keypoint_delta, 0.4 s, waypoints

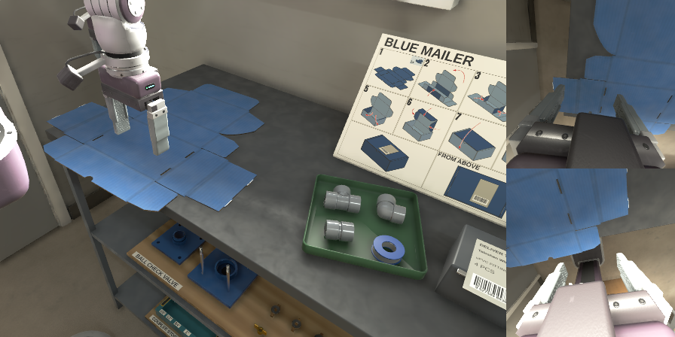R -187 346 526, 0 100 -1, 81 -1 -59, 94. L -347 374 890, 0 100 -1, 80 -1 -59, 94. Base. Camera 505, 2 62 79, 100 -4 0

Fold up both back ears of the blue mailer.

R502499491499499501499500501 L502495491499502501499500501 B499498500
